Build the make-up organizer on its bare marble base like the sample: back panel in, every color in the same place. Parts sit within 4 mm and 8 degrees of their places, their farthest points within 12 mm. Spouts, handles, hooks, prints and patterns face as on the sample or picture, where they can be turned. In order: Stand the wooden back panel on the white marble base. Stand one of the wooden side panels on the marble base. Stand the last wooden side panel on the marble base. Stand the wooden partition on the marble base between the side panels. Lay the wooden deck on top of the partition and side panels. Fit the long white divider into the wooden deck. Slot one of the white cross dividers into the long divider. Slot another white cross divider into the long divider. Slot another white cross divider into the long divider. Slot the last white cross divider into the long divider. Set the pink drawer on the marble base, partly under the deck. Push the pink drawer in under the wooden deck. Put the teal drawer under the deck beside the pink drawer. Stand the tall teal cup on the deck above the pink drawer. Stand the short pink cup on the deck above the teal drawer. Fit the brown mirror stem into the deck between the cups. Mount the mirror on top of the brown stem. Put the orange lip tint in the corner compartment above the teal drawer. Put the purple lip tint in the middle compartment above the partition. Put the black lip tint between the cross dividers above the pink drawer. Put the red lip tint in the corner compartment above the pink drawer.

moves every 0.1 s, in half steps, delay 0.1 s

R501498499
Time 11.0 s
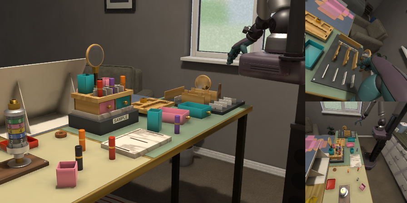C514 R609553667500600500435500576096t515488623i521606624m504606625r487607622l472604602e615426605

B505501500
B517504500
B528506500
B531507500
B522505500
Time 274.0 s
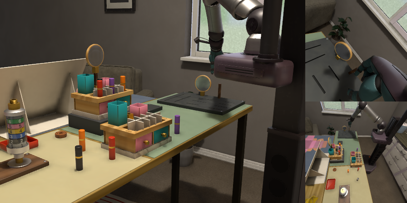C514 R586569708498600497530503595023t515520624i516573625m506543574r490540566l478539560e558462617

R569534594506540497500
R563552588503530497500
R551564566501520499500
R533566541
R518552519
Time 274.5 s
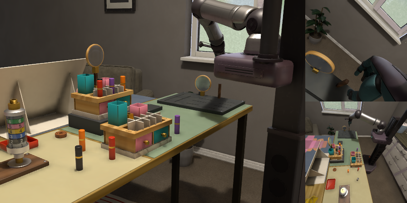C514 R600578727500600500555500584023t515520624i516573625m506543574r490540566l478539560e558492628

R507532507
R503512500
hold
hold
hold
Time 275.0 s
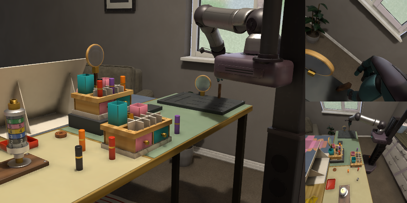C514 R601584729500600500556500583023t515520624i516573625m506543574r490540566l478539560e559495629

hold
hold
R498498496
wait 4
R501520496500504500500t500505500i500496500
R501542496499508501500
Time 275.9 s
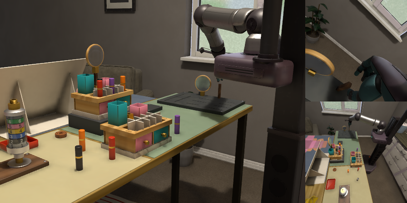C514 R601584729500600500556499583022t515521624i516573625m506543574r490540566l478539560e559496629

R501554496t500505500
R501548496t500504500i500496500
R501530496t500504500
R501514496t500504500i500496500
Rt500504500i500496500
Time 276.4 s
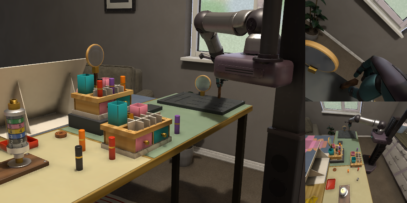C514 R601593728500600500558500581012t515528624i516567625m506543574r490540566l478539560e559502629

Rt500504500i500496500
Rt500504500i500496500
Rt500504500i500496500
Rt500504500i500496500
Rt499504500i500495500
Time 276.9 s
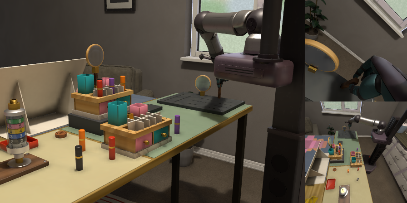C514 R601593728500600500558500581004t516534624i516561625m506543574r490540566l478539560e559502629

Rt499504500i500495500
Rt500505498i500495498r500500499l501500499
Rt502514495i502487495m500500497r500500497l501500497
R501498499t503522490i504479490
R501488499t503523490i504478490m500500497r500500497l501500497e494504497
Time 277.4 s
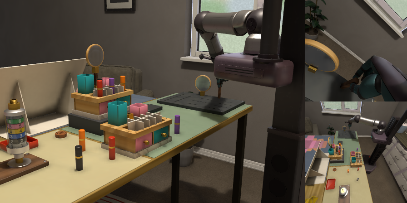C514 R601593728500600500558500581000t515536624i516559625m506544572r490540564l479539558e559502629

R501478499t503523490i504478490m500500497r500500497l501500497e494496497
R500466497t503523491m500500497r500500497
R499458499m500500497r500500497l500500498
R500466497m500500497r500500497l500500498
R500478497
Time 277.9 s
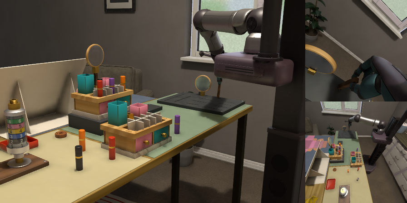C514 R601587728500600500558500581000t514537624i520558625m506544568r491540560l479539554e558499629

R500492497t505522491i500478490m500500497r500501497l500501498
hold
Rt507522491m500500497
R501498499m500501498r499501499l500501499
hold
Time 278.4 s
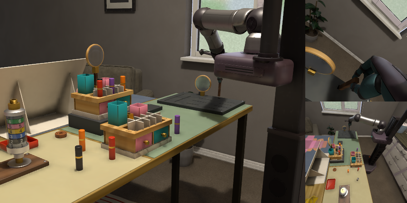C514 R601586728500600500558500581000t514537624i518558625m506544564r491541557l479540552e558498629

Re494516497
Rt506522491m500501499r500502499l500501499e488526495
R497490494
R492466488
R483444474501498501500
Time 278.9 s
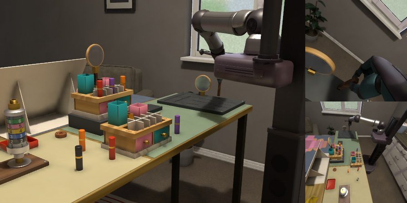C514 R601585728500600500558501581000t517537624i518558625m506545563r490543556l478542551e556500627

R467432448503496500500
R446434420500490500500
R430444399500486500500
R422454387500480500500
R419466381500476500500
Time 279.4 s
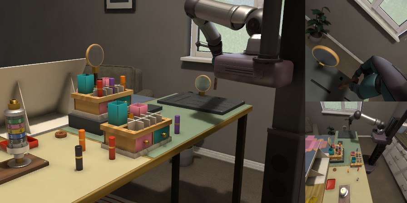C514 R592574715499600501554500584000t517537624i518558625m506545562r490543556l478542551e547485620

R419472379500474497500e467392418
R419478379499474499500e480396419
R417480380500474500500
R417482380500474500500
R417482380500474500500
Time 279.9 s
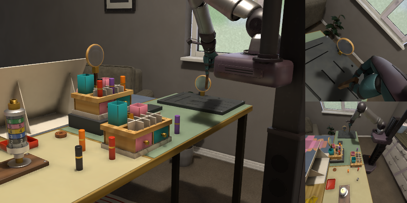C514 R573568689500600502536498593000t517537624i518558625m506545562r490543556l478542551e542457600

R419482379500474500500
R417482380500474500500
R417484380500474500500
R419484381500472500500
R417484380500472500500
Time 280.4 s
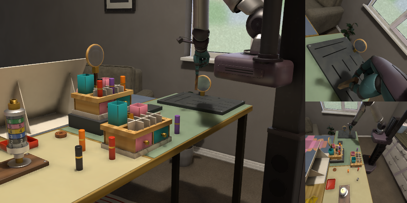C514 R557565667500600502520498598000t517537624i518558625m506545562r490543556l478542551e547443589

R419482381500474500500
R417482380500474500500e505464418
R417482380501474501500e508468418
R420484380501474501500e508472418
R422484381501474501500e502478409
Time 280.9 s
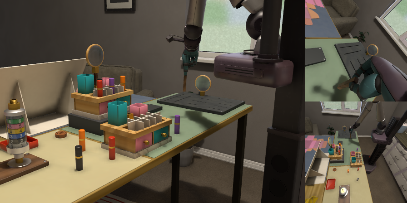C514 R540561642500600503501497600000t518537624i517558625m506545562r490543556l478542551e549434572

R420484380500474500500e501484405
R419482381500474500500e505486404
R419482381500474500500e511486412
R419482381500472500500e520486426
R420482383501472501500
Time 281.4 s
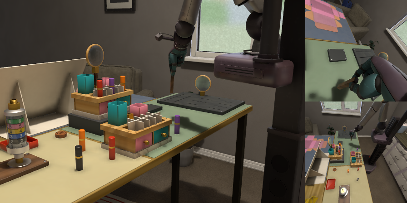C514 R521558616499600504481496598000t518537624i517558625m506545562r490543556l478542551e550430550

R422482381501474501500
R419482381501474501500
R419482381500474500500
R419484381500474500500
R419484381499474501500e510498474
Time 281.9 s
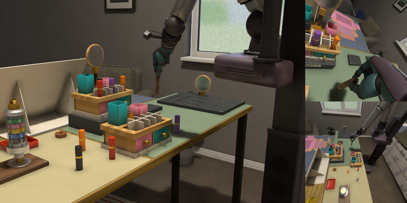C514 R505555594498600505464495593000t518537624i517558625m506545562r490543556l478542551e555428544

R420486380499474501500e502504472
R420492380500474500500
R419498381501476501500t501523491
R421510386501480501500
R428528395
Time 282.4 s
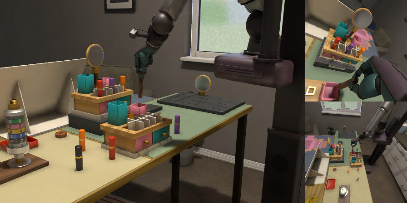C514 R486553567497600505447494585000t518537624i517558625m506545562r490543556l478542551e553429537

R441544413499492501500e449544458
R464554442
R482552470
R494534489
R500516497
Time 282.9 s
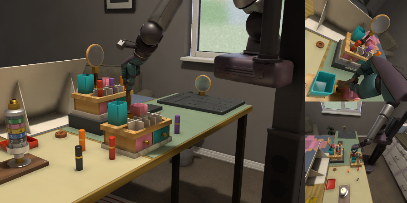C514 R478563556496600505444494583000t518537624i517558625m506545562r490543556l478542551e544437531

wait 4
R504500501
hold
hold
R504498501
hold
hold
R501498501500494497500
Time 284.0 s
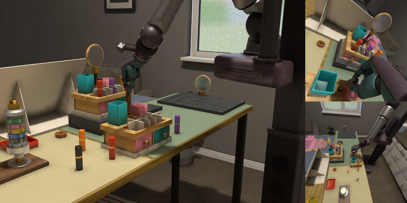C514 R478563556496600504444494583000t518537624i517558625m506545562r490543556l478542551e544438530

R503498500500488494500
R503496500500482494500
R501496499500482494500
R503496500498486496500
hold
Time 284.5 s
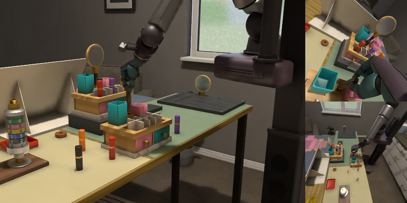C514 R478563556499600504437496578000t518537624i517558625m506545562r490543556l478542551e544437532

hold
hold
hold
R503500500500490500500
R501500501501478501500
R501500501501470501500
